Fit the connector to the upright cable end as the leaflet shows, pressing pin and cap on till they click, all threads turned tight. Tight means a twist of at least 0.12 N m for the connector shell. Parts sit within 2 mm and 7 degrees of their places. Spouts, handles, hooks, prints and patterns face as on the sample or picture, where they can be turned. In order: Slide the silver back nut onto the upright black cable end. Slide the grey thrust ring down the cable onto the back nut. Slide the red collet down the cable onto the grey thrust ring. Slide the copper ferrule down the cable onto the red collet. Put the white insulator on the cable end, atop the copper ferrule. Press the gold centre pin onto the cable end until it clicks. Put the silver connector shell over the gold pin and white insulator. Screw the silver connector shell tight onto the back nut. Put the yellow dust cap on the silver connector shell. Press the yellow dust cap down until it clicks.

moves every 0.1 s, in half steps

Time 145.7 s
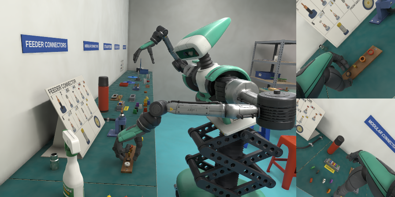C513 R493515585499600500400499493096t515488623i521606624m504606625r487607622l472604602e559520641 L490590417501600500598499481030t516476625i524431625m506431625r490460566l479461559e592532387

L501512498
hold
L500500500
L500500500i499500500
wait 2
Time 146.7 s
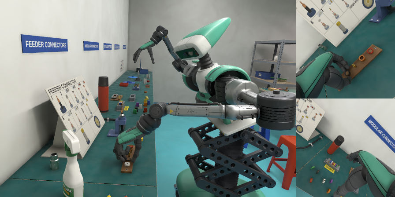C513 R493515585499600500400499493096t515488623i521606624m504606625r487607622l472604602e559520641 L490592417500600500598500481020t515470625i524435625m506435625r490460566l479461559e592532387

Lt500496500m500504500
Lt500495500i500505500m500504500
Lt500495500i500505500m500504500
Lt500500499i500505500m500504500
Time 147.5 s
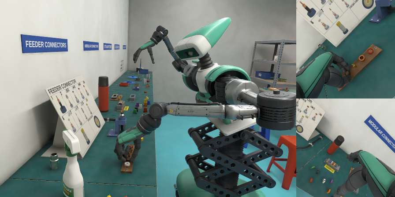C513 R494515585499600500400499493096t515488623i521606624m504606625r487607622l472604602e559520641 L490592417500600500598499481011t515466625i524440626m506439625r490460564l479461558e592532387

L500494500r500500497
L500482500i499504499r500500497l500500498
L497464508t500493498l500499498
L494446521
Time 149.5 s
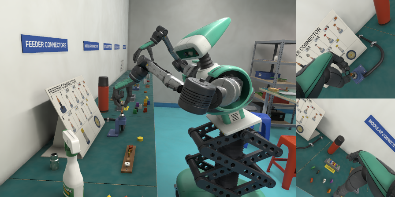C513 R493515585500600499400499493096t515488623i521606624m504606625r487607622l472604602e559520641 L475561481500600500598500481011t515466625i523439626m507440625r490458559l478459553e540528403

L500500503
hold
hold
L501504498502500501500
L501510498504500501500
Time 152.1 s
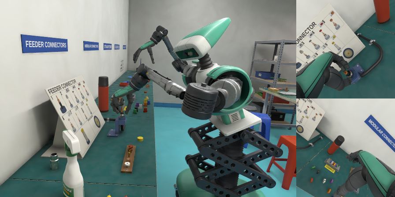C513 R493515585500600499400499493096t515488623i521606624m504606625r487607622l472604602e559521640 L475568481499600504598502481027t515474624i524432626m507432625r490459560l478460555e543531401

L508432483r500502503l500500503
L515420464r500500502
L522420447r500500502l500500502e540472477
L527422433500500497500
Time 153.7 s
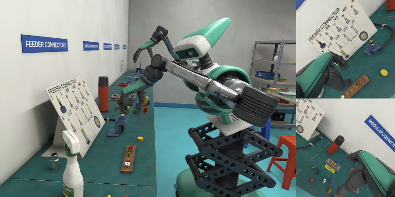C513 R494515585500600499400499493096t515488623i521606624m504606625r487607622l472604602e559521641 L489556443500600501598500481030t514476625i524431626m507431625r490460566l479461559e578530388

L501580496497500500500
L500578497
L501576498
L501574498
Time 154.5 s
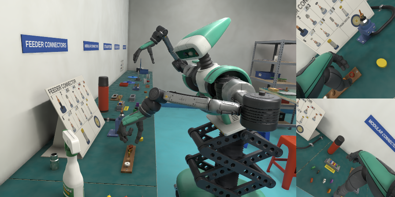C513 R493515585500600499400499493096t515488623i521606624m504606625r487607622l472604602e559521641 L490586442500600500598500481030t514476625i524431626m507431625r490460566l479461559e581533387

hold
hold
hold
L500504500
L502510501
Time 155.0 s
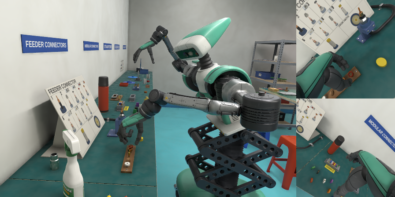C513 R493515585500600499400499493096t515488623i521606624m504606625r487607622l472604602e559521641 L490588442500600500598500481030t514476625i524431626m507431625r490460566l479461559e582534387

L502516501
L502520501
L500518500
L500514500
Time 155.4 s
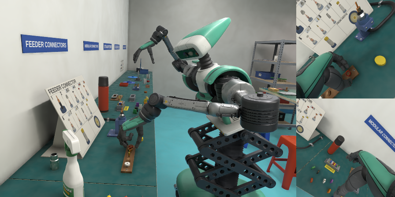C513 R493515585500600499400499493096t515488623i521606624m504606625r487607622l472604602e559521641 L490591442500600500598500481030t514476625i524431626m507431625r490460566l479461559e581534387

hold
hold
hold
Lt501493500i500506500m500505501
Lm500505501
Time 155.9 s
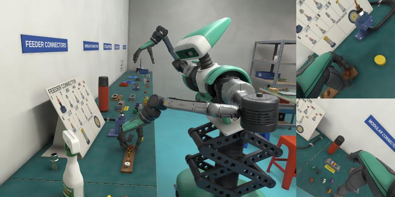C513 R493515585500600499400499493096t515488623i521606624m504606625r487607622l472604602e559521641 L490592442500600500598500481028t515475625i524432626m507432625r490460566l479461559e581534387

Lt500493500i500506500m500505500
L502500501t500494499i500501499m500501499
Lt500494499
Lt500494499
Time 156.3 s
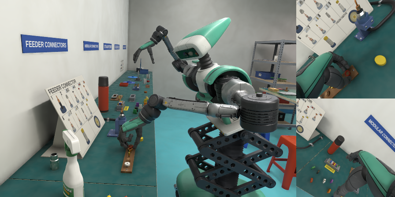C513 R493515585500600499400499493096t515488623i521606624m504606625r487607622l472604602e559521641 L490592442500600500598500481021t515469625i524433626m507434626r490460566l479461559e581534387

Lt500499500i500502500m500501500
Lt501496498i500504499m500503499r500500499
Lt501492497i499505499m500505498r500500497l500500497
Ll501500497
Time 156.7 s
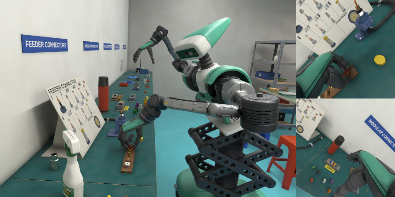C513 R494515585500600499400499493096t515488623i521606624m504606625r487607622l472604602e559521640 L490592442500600500598500481014t515466624i524437625m507437624r490460565l479461559e581534387

L500492500r500500497
L500478500r500500497l501499498
L495460506l500500498
L494442518t500495499i500503499r500500497l500500498
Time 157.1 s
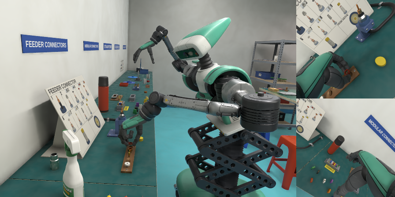C513 R493515585500600499400499493096t515488623i521606624m504606625r487607622l472604602e559521641 L490588443500600500598500481012t515464623i523437625m507438624r491460562l479460555e581534387

L486430535r500500497l500500498
L481426553t500496499l500499498
L474424568t500495499r499499497l500499498
L471424578
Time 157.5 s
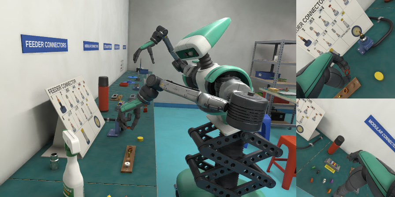C513 R494515585499600499400499493096t515488623i521606624m504606625r487607622l472604602e559521641 L487576451500600500598500481012t515465624i524437625m507438624r491460559l479460553e570534389

L469428584e399492532
L468436586m499503500r500499499l500499499
L469454584
L470474580499500502500
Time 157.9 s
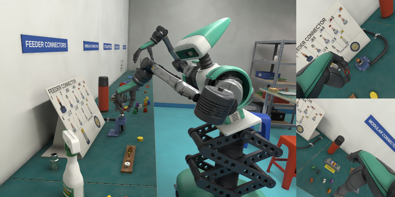C513 R493515585499600499400499493096t515488623i521606624m504606625r487607622l472604602e559521640 L479561470500600500598500481012t515464624i524437625m506438625r490459557l478459552e550533397

L474492568t501494498i499503499r500499499l500499499
L481504548
L490506527
L496502512
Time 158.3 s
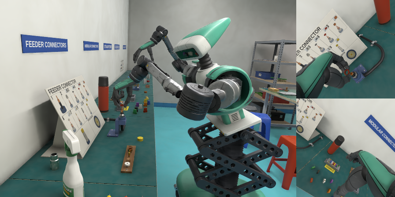C513 R493515585500600499400499493096t515488623i521606624m504606625r487607622l472604602e559521640 L475561480500600499598500481012t515464624i523437625m506438625r490458556l478458551e539533404

L500500503
hold
hold
hold
L500506500499500502500
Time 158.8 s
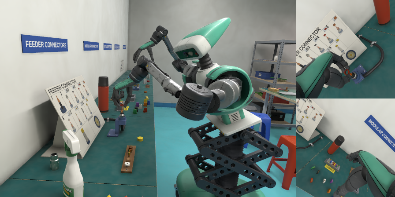C513 R493515585500600499400499493096t515488623i521606624m504606625r487607622l472604602e559521640 L475561481500600500598500481012t515464624i523437625m506438625r490458556l478458551e539533404

L503514500496500505500
L504522498495500506500
L504526498494500508500
L503528500e505502496
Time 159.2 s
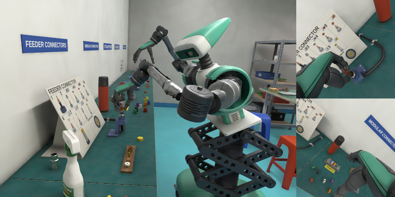C513 R493515585500600499400499493096t515488623i521606624m504606625r487607622l472604602e559521640 L475565480496600496598504481012t515464624i523437625m506438625r490458556l478458551e540534403

L502526501
L500520500
L500516500
hold
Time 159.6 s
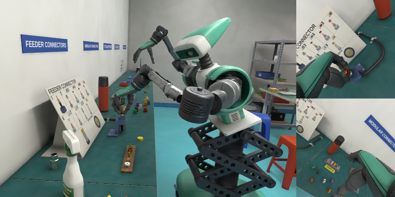C513 R493515585500600499400499493096t515488623i521606624m504606625r487607622l472604602e559521641 L475569480495600496598504481011t515464624i523437624m506438625r490458556l478458551e541535403

hold
Lt500495499i500503500m500503499r500499500
hold
Lt500496499i500502500
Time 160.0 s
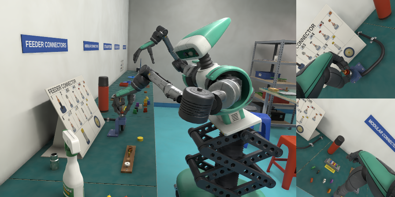C513 R494515585500600499400499493096t515488623i521606624m504606625r487607622l472604602e559521641 L475570480495600496598504481011t515465624i523438625m506439625r490457556l478458551e541535403

L500502500t500498500i500501500m500501500
Lt500500499i500499499m500499500r500501500
Lt500501499i500498499m500498500
Lt500502500i500497500m500497500
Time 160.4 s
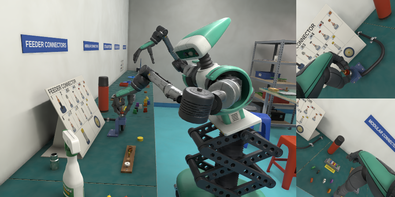C513 R494515585500600499400499493096t515488623i521606624m504606625r487607622l472604602e559521641 L475570480495600496598504481014t515466624i523437624m506438625r490458556l478458551e541535403

L501498498t500502500i500497500m500497500
L501494498t500508500i500494500m500494500r500500501l500501501
L500484500t500514500i500488500m500489500r500501502l501503503
L501472498t500514501i500488501m500489501r500501506l500501504
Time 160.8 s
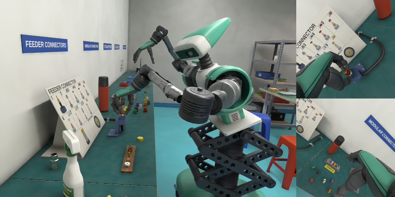C513 R493515585500600499400499493096t515488623i521606624m504606625r487607622l472604602e559521641 L475569480495600496598504481027t515473624i523430624m506431625r490458557l478459552e541535403

L506450489t500510501i500493501r500501504l501502504
L510432473r500501503l500501505
L516428449501500498500r500500502
L524434428l500500504
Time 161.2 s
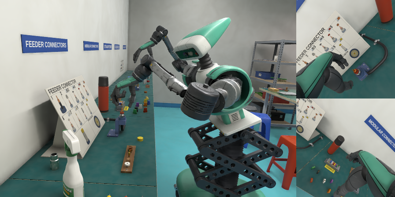C513 R493515585500600499400499493096t515488623i521606624m504606625r487607622l472604602e559521641 L477557475495600496598504481044t514483625i524423625m506424626r490460562l478461557e544531401

L527440413502500497500r500500502l501500502
L529442407t501501500r500500502e573484462
L529442407502500497500m501499500e574480468
L529446407r500500502
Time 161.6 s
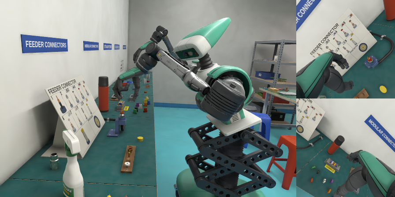C513 R493515585500600499400500493096t515488623i521606624m504606625r487607622l472604602e559521640 L483545457496600497598503481045t515483625i523423625m506423626r490459564l479461559e559528392

L528466409
L529496412501500496500
L521536431
L513568452
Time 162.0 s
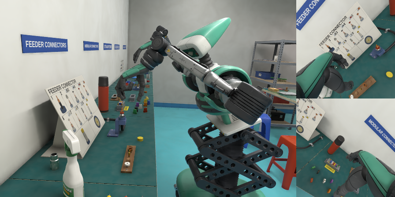C513 R494515585500600499400499493096t515488623i521606624m504606625r487607622l472604602e559521641 L488543439498600498598502481046t515484625i523423625m507423626r491460566l479461559e574529388

L507586470501500498500
L504586481
L502584487501500498500
L503584492
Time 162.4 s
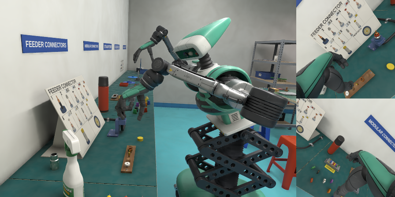C513 R494515585500600499400499493096t515488623i521606624m504606625r487607622l472604602e559521641 L489561435499600499598501481046t515484625i523423625m507423626r491460566l479461559e584530387

L502582494
L501578496501500498500
L501576496
L500572497
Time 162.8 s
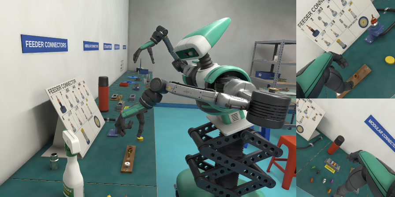C513 R494515585499600499400499493096t515488623i521606624m504606625r487607622l472604602e559521641 L490577434500600500598500481046t515484625i523423625m507423626r491459566l479461559e586531387

L500556500
L500538500
L500518500
hold
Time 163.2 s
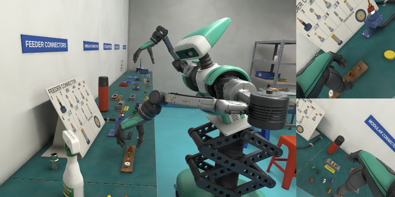C513 R493515585499600499400499493096t515488623i521606624m504606625r487607622l472604602e559521640 L490586434500600500598500481046t515484625i523423625m507423626r491460566l479461559e586532387

hold
L502504501t500497500i500503500m500504500
L500512500t500495500i500505500m500506500
L500520500t500495500i500505500
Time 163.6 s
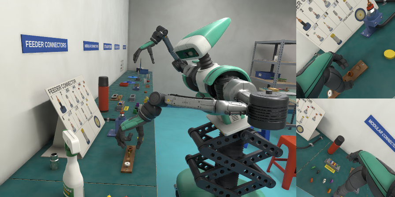C513 R494515585500600499400499493096t515488623i521606624m504606625r487607622l472604602e559521640 L490588434500600500598500481039t515481625i523426625m507427626r491460566l479461559e586532387

L500522500t500495500i500505500m500506500
L500516500t500495500i500505500m500506500
L500510500i500505500m500506500
L502506501t499495500i500505500m500506500
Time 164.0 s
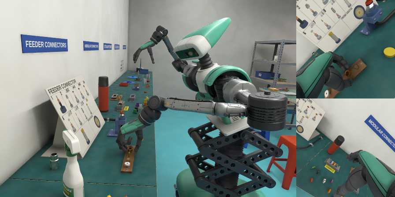C513 R493515585500600499400499493096t515488623i521606624m504606625r487607622l472604602e559521640 L490591434500600500598500481027t516475625i523432625m507434626r491460566l479461559e586533387

Lt499495500i500505500m500506500
Lt500495500i500505500m500506500
L500498500t500495500i500505500m500506500
Lt500495500i500505500m500506500
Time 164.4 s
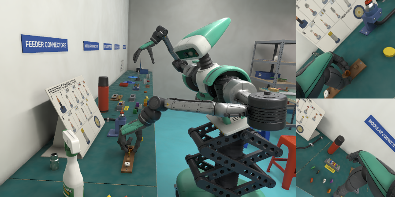C513 R493515585500600499400499493096t515488623i521606624m504606625r487607622l472604602e559521641 L490591434500600500598500481015t515470625i524438626m507441626r491460566l479461559e586533387

Lt500495500i500505500
Li500506500m500501499
Lt500496499i500502499m499504498
Lt501490497i499504498m499507497r500500499l500500499
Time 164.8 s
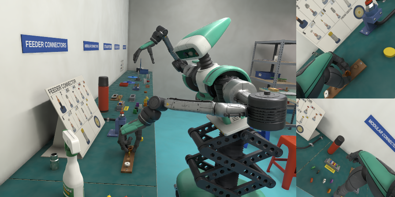C513 R493515585500600499400499493096t515488623i521606624m504606625r487607622l472604602e559521641 L490591434500600500598500481012t515468625i524441626m506442626r491460566l479461559e586533387

Lt501488496i499504498m499508497r500500497l500500497
Ll501500497
L501500498m500506497r499500497
Lt501490497i499505498r499500497l501499497
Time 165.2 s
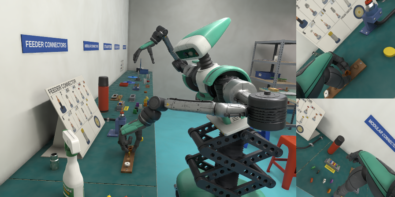C513 R493515585500600499400499493096t515488623i521606624m504606625r487607622l472604602e559521640 L490591434500600500598500481010t515467624i524440626m506443626r490460563l479461557e586533387

Li499506498
Lr500500497
Lr500499497l500500498
L502492501t501489496l500500498
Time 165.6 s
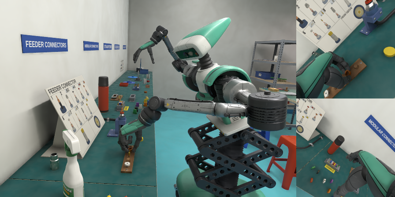C513 R493515585500600499400499493096t515488623i521606624m504606625r487607622l472604602e559521641 L490591434500600500598500481010t515467624i524441625m506443626r490459559l479460553e586533387

L502482501t501488496r500499497l500500498
L500464507r500499498l500499498
L496446515i498507498
L489436532r500499499
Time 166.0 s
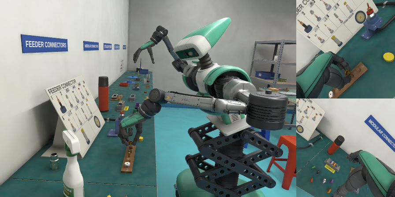C513 R494515585499600499400499493096t515488623i521606624m504606625r487607622l472604602e559521640 L490585435500600500598500481010t515467624i524441625m506443626r490458557l478459551e586532387

L483434550r500499499l500499499
L479436569
L476438579e416502512
L473440587
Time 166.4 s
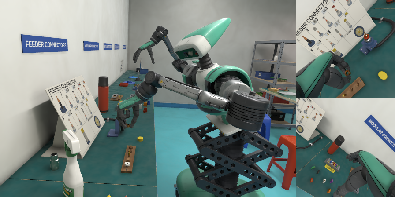C513 R493515585500600499400499493096t515488623i521606624m504606625r487607622l472604602e559521640 L485571450500600500598500481010t515467624i524441626m506443626r490457556l478458551e573534388

L471438588499500502500
L473446590
L473454587
L475468584
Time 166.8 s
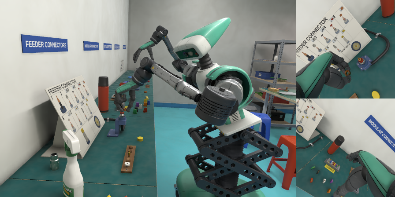C513 R493515585499600499400499493096t515488623i521606624m504606625r487607622l472604602e559521640 L479560468500600499598500481010t515467624i524441626m506443626r490457556l478458551e553533395

L477486578e428490543
L481500563
L486504545
L494504525
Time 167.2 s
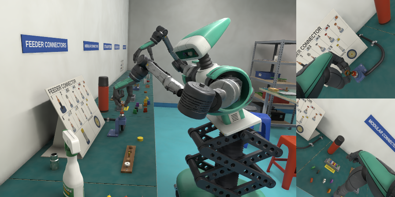C513 R493515585500600499400499493096t515488623i521606624m504606625r487607622l472604602e559521640 L475560480500600500598499481010t515467624i524441626m506443626r490457556l478458551e541531403

L497502510
hold
hold
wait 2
L501504498502500501500
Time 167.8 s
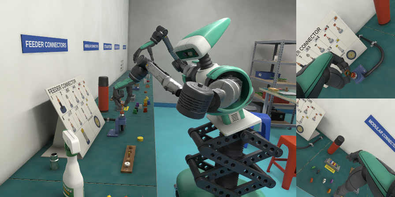C513 R493515585500600499400499493096t515488623i521606624m504606625r487607622l472604602e559521640 L475560480500600500598500481010t515467624i524441626m506443626r490457556l478458551e539532404

L501512498502500504500
L500520497504500505500
L501522498505500504500
L500524497
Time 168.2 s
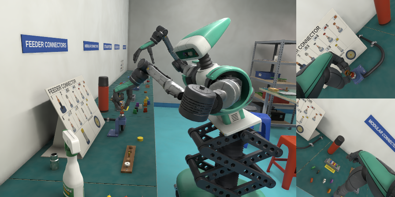C513 R493515585500600499400499493096t515488623i521606624m504606625r487607622l472604602e559521640 L475564480498600502598503481010t515467624i524441626m506443626r490457556l478458551e541534402

L500522500
L500518500
L500512500
L500506500
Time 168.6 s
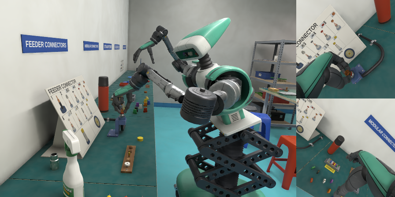C513 R493515585500600499400499493096t515488623i521606624m504606625r487607622l472604602e559521640 L475568480498600503598503481010t515467624i524441626m506443626r490457556l478458551e542535402

L500502500
Lt500489497m500506498
hold
Lt500491498i499506498m500504499
L500502500t500497499i500502499m500502499
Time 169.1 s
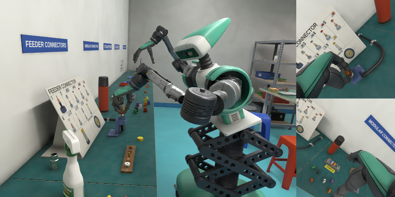C513 R494515585499600499400499493096t515488623i521606624m504606625r487607622l472604602e559521640 L475568480498600503598503481010t515467624i524441625m507443626r490457556l478458551e542535402

Lt501500500i500499500m500500499
Lt500501499i500498500m500499499
Lt500501500i500497500m500498500
Lt500502500i500497500m500497500
L502494501t500505500i500494500m500492500r500501502l500501501
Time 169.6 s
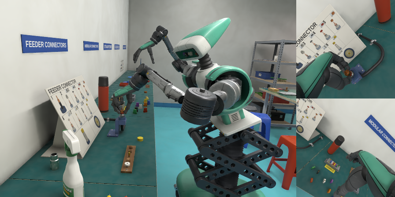C513 R493515585500600499400499493096t515488623i521606624m504606625r487607622l472604602e559521640 L475568480498600503598503481015t515470624i524438625m507440626r490457556l478458551e542536402

L502482501t500511500i500490500m500487500r500503503l501503503
L502468494t500514500i500486500m500484500r500502506l500501504
L507458470t500510500r500501504l500501503
L513452442i500494500r500500503l500500506
